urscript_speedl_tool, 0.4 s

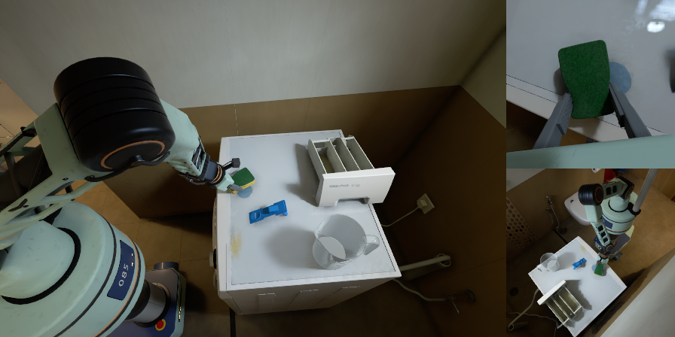R -76 720 459, 43 86 28, 54 0 -84, 49. Camera 733, -2 81 59, 100 2 0

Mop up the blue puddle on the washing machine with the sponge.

speedl(in_tool([0.002, 0.039, 0.001, 0.00, 0.00, 0.00]), a=5)
rq_move(105)
